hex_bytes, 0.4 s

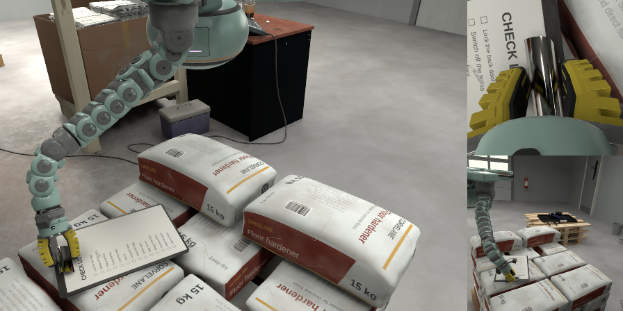R -427 721 695, 27 84 -48, -88 1 -47, 35. Camera 1412, 0 52 85, 100 0 0

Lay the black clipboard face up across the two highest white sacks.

7FC8058077F380E7FFF89
